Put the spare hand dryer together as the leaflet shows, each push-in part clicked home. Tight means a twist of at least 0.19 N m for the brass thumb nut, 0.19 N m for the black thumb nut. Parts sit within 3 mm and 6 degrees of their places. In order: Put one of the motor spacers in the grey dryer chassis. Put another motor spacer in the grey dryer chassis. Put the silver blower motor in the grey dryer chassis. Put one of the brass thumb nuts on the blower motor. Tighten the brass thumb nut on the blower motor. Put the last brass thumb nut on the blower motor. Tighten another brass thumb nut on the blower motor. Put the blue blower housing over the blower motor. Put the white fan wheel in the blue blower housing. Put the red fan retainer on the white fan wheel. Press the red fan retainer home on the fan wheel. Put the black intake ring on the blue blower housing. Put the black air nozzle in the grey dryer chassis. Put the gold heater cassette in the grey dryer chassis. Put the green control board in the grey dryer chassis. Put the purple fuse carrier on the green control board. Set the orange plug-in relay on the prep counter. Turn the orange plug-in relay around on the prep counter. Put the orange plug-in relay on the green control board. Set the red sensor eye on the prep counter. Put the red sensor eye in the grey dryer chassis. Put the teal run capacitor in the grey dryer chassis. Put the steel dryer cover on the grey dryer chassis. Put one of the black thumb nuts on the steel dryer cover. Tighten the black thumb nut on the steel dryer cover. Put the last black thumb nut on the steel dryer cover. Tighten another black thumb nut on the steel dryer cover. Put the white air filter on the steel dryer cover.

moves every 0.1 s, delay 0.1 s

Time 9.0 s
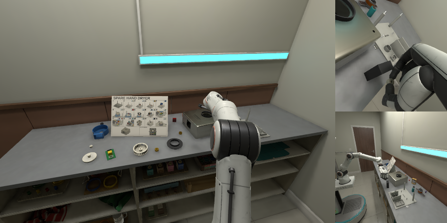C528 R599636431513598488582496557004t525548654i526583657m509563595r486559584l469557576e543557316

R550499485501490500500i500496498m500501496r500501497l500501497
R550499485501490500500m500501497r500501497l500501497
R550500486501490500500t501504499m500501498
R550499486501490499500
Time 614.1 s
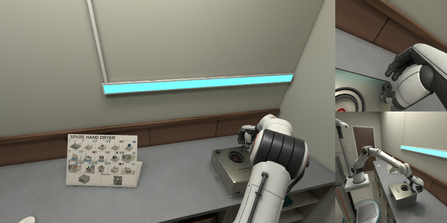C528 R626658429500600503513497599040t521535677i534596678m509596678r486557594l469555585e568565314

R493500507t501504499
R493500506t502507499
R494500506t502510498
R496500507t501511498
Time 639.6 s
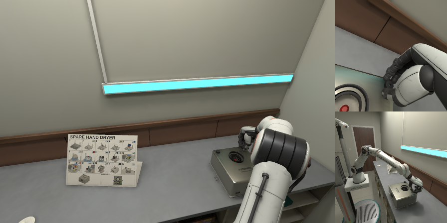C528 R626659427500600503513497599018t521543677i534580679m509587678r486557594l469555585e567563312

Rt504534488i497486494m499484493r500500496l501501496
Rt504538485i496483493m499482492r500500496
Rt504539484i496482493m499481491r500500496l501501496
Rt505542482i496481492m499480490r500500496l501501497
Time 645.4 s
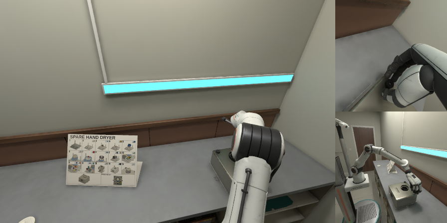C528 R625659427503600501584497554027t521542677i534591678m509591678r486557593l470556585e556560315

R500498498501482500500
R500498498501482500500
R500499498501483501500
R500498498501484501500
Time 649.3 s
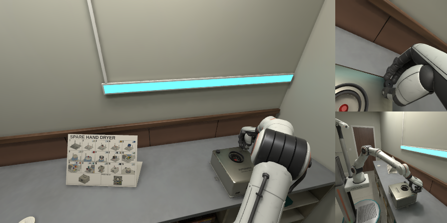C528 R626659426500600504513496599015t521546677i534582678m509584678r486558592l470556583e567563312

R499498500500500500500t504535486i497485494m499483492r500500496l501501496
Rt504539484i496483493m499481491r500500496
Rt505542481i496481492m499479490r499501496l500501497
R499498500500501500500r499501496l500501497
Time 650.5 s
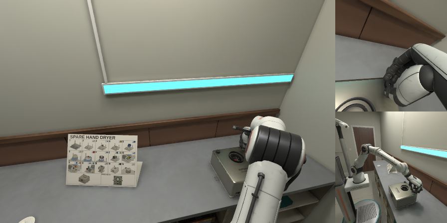C528 R626659426501600503544497590014t516548676i534580677m510585678r486560580l469559572e562560311

hold
R500498499500507500500t513542481i496484493
R500498499500513500500
R499498499500515500500
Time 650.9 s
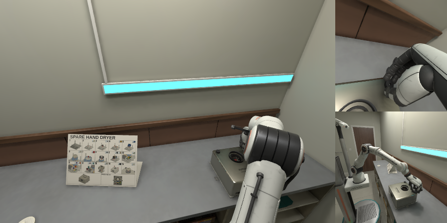C528 R626659426501600503550497587014t517548676i534580677m509585678r486561580l469559572e561560311

R499498499500516500500t514542481
R499498499500516499500
R499498499500513499500
R499498499500508500500
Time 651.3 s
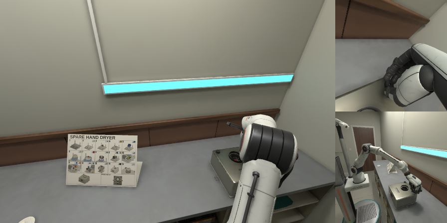C528 R626659426502600503568496574014t517548676i534580677m509586678r486561580l469559572e558559312

Rt515542482i496483493
hold
hold
Rt516543482
hold
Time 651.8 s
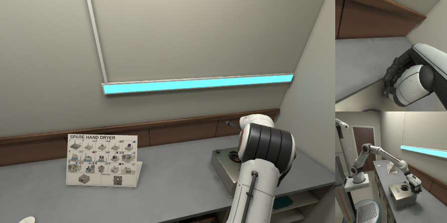C528 R626659426502600503570496571014t517548676i533581677m509586678r486561580l469559572e558559313

R500497498t517543481
hold
hold
R499497499500507500500
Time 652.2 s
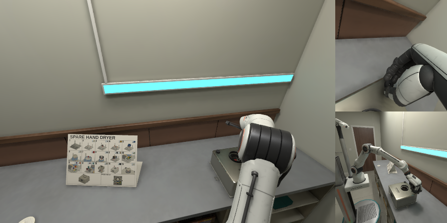C528 R626659426502600503570497571014t518548676i533581677m509585678r486561580l469559572e558559313

R499498499500514500500
R498498499500517500500
R498497499499518500500t517543481
R499497499499516499500
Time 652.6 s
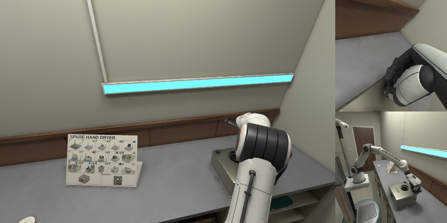C528 R626659426502600503580497560014t518548676i533581677m509586678r486561580l469559572e556560314

R499497498500513499500t518543481m498475487
R499498496500508500500t500533485i497484493m498473486
Rt490518491i497482493m498478489
R496499496499501500500t490517492
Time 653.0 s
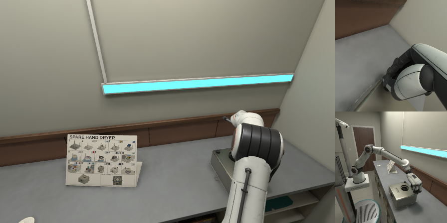C528 R626659427503600503590496544000t537572668i532580677m510582677r486561580l469559572e555562317

R496499495m498478490
Rt494516492
R496499495t492506497i499485494m499485492r500499502l501499502
Rt488486505i501498498m499498497r500499505l501497508
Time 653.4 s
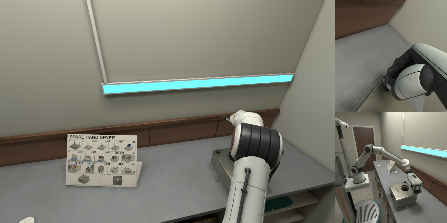C528 R626658427503600502590496544000t537572668i532582678m510582679r486561580l469559572e555562317

Rt486472508i501507500m499507499r500499509l501498508
Rt486471508i501508500m500508499r500498506l501498509
Rt484470508m500507500r500499503
Rt487480503r500500503
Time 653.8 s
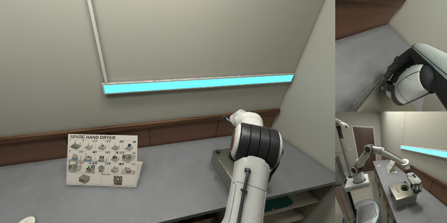C528 R626658426503600502590496543026t523544676i534590678m509591678r486558589l470556583e555561317

Rt496495501m500501500r500500503l500500502
Rt501503500m500499500r500500503
Rt503506500m500498500r500500502
R499499499500499500500r500499502
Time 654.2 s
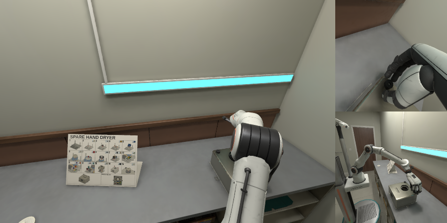C528 R626659426503600502590497544029t520541677i534591678m509591678r486558592l469556585e555562317

R499499499500494500500
R500499498500488500500
R500498498500484500500
R500498498500483501500
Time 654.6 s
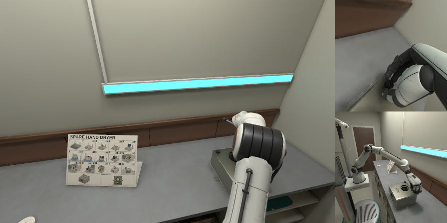C528 R626659426503600501584497555027t521542677i534591678m509591678r486557593l469556585e556561316

R499498498500483501500
R500498498501482500500
R500498498501482500500
R501498498501483501500
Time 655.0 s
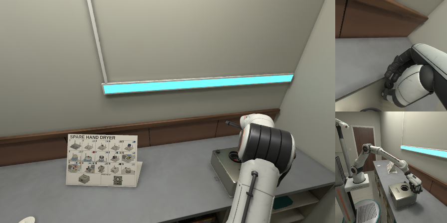C528 R626659426502600501566497575027t521542677i534591678m509591678r486557593l469556585e558559313

R500498499501484501500
R500499498501485500500
R500499498501484500500
R500499498501483501500
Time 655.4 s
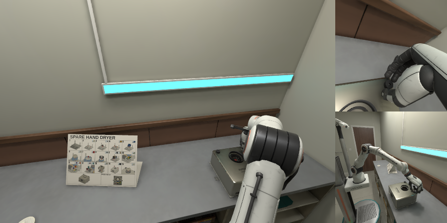C528 R626659426502600502543497590027t521542677i534591678m509591678r486557593l469556585e562560311

R500499499501483501500
R500498499501483501500
R499498499501485501500
R499498499501488501500
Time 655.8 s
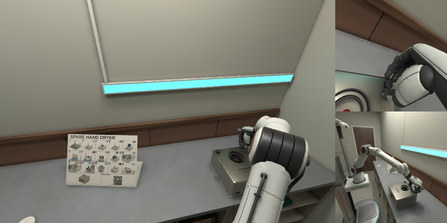C528 R626659426501600503521497598027t521542677i534591678m509591678r486557593l469556585e565562312

R499499499500493501500
hold
R499499499
hold
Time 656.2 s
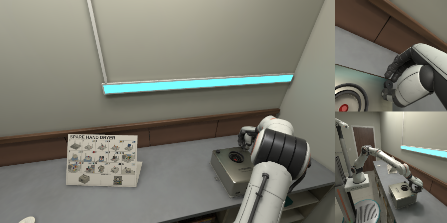C528 R626659426500600503513497599027t521542677i534591678m509591678r486557593l469556585e567564312

Rt500503500i500498500m500497500
Rt500506500i500495500m500495500
Rm500495500
Rt500501499i500495500m500495500
Rt500500499i500495500m500499500
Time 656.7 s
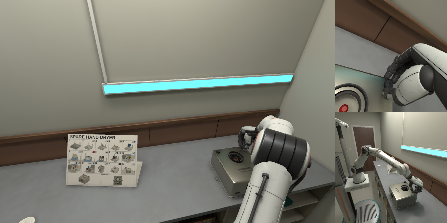C528 R626659426500600503513497599020t521545677i534587678m509586678r486557593l469556585e567564312

Ri500495500
Ri500495500
Rt502517496i498494498m499492497r500500499l501500498
Rt503530490i497488495m499486494r500500496l501500496
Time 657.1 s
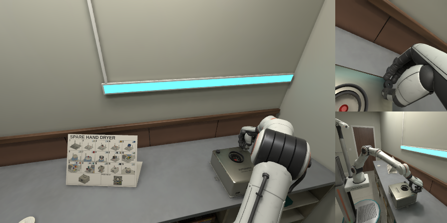C528 R626659426500600503513497599019t521544677i534582679m509586678r486557593l469556585e567564312

Rt503532488i497487494m499485493r500500496
Rt503531488i497486494m499485493r500500496l501501496
Rt504535487i497484494m499483493r500500496l501501496
Rt504538484i497482493m499481491r500500496
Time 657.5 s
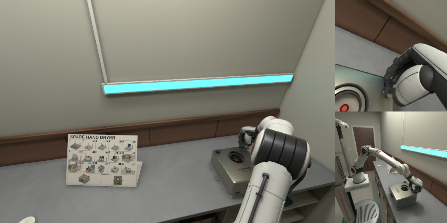C528 R626659426500600503513497599014t521547676i533581677m508584677r486557588l470556580e567564312

Rt505542482i496480492m499479490r500501496l500501497
Rr500501496l500501497
R500498499501501499500t505542482i496482492r499501496l500501497
R500498499501506499500r499501497l500501497
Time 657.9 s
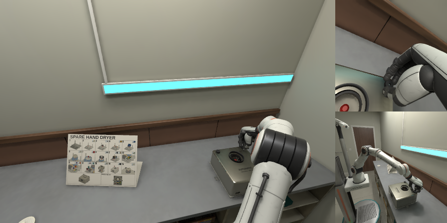C528 R626659426500600503513497599013t521547676i534580677m507583677r487558584l470558576e567564312

R500498500500512500500
R500498500500516500500r500502498l500501498
R500498499500517499500
R501498499500515499500
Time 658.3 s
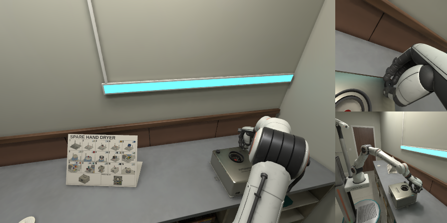C528 R626659426500600503527497596012t518548676i534578677m507584678r486559580l469559573e565561312

R501498500500512499500t510542482i495484494m501477489r499502499
R501497499500508499500
hold
R501498499t513542482i496483493m497476488
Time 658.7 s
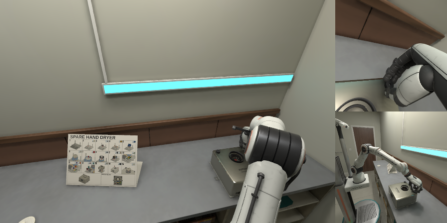C528 R626659426502600503544496590013t515547676i534579677m511586679r485561579l469559572e562560311

hold
R501498499500501500500
R501498499500506500500t514543482m497476488
R501498498500512500500
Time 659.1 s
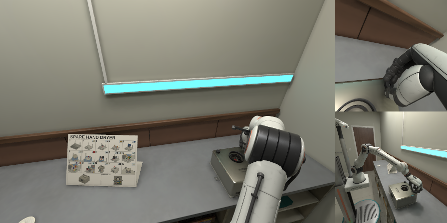C528 R626659426501600503545497589013t516547676i534579677m510585678r485561579l469559572e562560311

R500498498500516500500t516543481
R501498499500517500500
R500498499500515499500
R501498499499513499500
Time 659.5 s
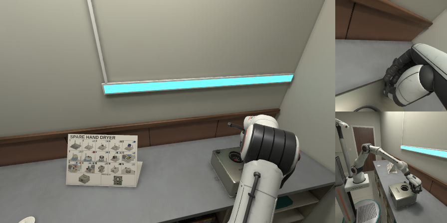C528 R626659427501600503564496577012t520548676i534577677m508586679r485561579l469559572e559559312

R501498498499508499500t511541482m500474487
hold
hold
R501498498500501500500
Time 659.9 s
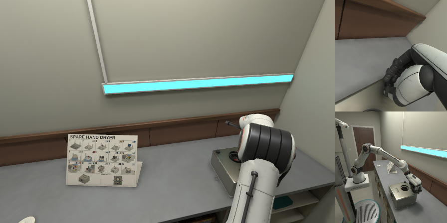C528 R626659426503600503570496571012t519548676i534577677m511587679r485561579l469559572e558559313

Rt512542482m496472486
R501498498500502500500
R501498498500507500500
R501498498500511500500t513542482i496486494m492471485
R501498498500509500500
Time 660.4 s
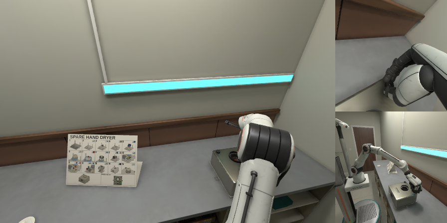C528 R626659427503600503575496566011t522549676i533576676m516587679r485561579l469559572e557560314

R501498496499504500500t503539482i497486494m491467483
Rt493522489i497480492m493478490
R498501492
Rt495519491i496479491
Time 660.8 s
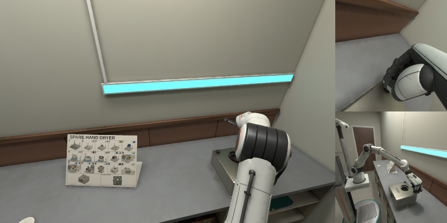C528 R626657428503600504578495562000t533569669i534580678m510578676r485561579l469559572e556560314

Rt492509496i496486494m497489494r500499502l501499502
Rt490489503i498499497m498501498r500497509l501498504
Rt489475507i500508500m499511501r500498508l501497510
Rt490474507i500508500m500511501r500498510l501498506
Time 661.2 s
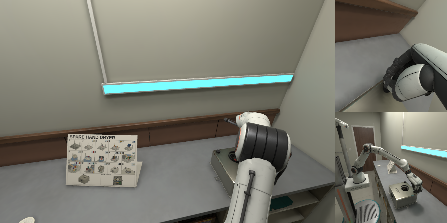C528 R626657427504600504578495562000t531568670i533582678m509580677r486559583l469558574e556560314

Rt492472507i500507501m500510502r500499507l500499503
Rt493474506m500503501r500499504l500500502
Rt494473505r500500502
Rt497484503m500499500l501500503
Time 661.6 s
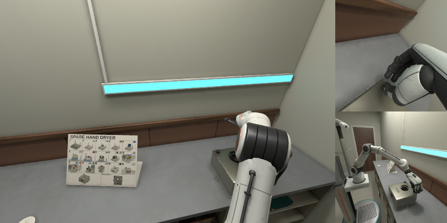C528 R626656427503600503579496562021t522548675i534590678m509592678r486557593l469556581e556559314

Rt501503500
Rt502509499
Rt502508499
hold
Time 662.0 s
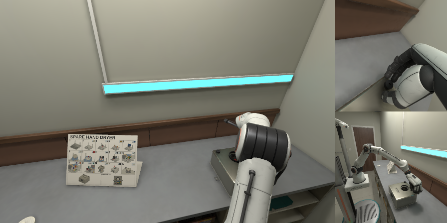C528 R626659427503600502579497562031t520538677i533590678m509591678r486557594l470556584e557560314

hold
hold
R500499498500494500500
R500499498500489500500
R500499498500486500500
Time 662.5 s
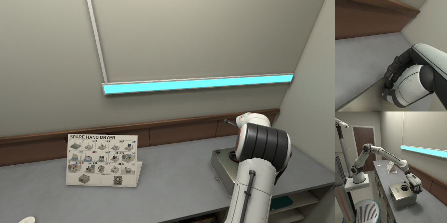C528 R626659426503600502576497565028t521542677i533590678m509591678r486557594l470556584e557560314

R499498499500484500500
R500498498501484500500
R500498498501485501500
R501498498501486501500
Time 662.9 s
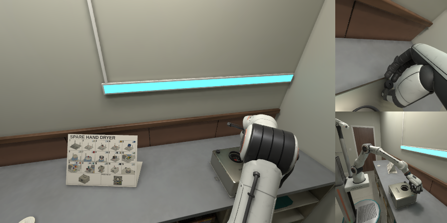C528 R626659426503600502559497580028t521542677i533590678m509591678r486557594l470556584e559559312

R500498499501486501500
R500499499500486500500
R500499499500485500500
R500499499501484501500
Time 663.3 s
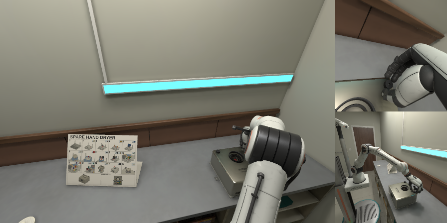C528 R626659426502600502540497591027t521542677i533590678m509591678r486557594l470556584e562560311

R500498498501484501500
R500498499501486501500
R500498499501490501500
R500499499501494501500
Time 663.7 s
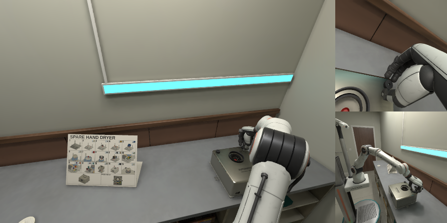C528 R626659426501600503516497599027t521542677i533590678m509591678r486557594l470556584e567563312

hold
hold
hold
Rt500503500i500497500m500496500
Rt500505500i500494500m500494500
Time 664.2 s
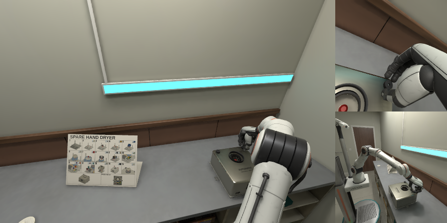C528 R626659426500600504512496599027t521542677i533590678m509591678r486557594l470556584e567564312

Rt500505500m500494500
Rt500500499i500494500m500494500
Ri500494500m500494500
Rt500502499i500499499m500498499
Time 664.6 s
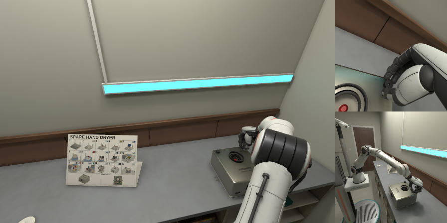C528 R626659426500600504513496599019t521544677i534584678m509585679r486557594l470556584e567563312

Rt502520495i499493497m499493496r500500498l500500499
Rt504536488i497486494m499486492r500500496l500500496
Rt505546481i496480492m499479489r500500496l501501496
R499498499r500500496l501501496
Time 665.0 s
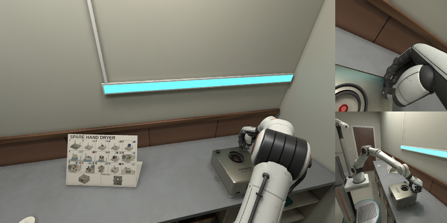C528 R626659426500600504513496599015t521546676i534582678m509583678r486557592l469556582e567563312

Ri496480492r500500496l501501497
Rt504540483i496481492m498480490r500501496l501501497
Rt503534487i497485494m498484492r500501496l500501497
R498498499500501500500t503531489i497486495m498485493r500501496l500501497
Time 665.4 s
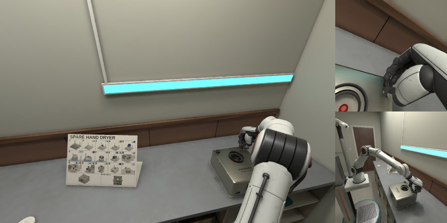C528 R626659426500600504513496599014t522547676i534582678m510583678r486557587l470557578e567563312

R498498499500506500500r500501496l500501497
R498498499500512500500t504535487i496484494m498483492r500501496l500501497
R498498499500515499500t505539484i496482493m499480490
R499498499500517499500t507543482i496480492m499478489r499502498
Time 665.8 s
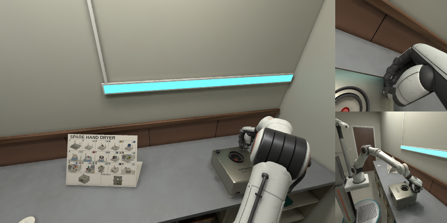C528 R626659426500600504522497598014t520547676i534582678m509584678r486558582l469559574e566562312

R499498499500515499500
R499498499500512499500r499502499
R499498499500507499500t512543482i496483493m498476488
hold
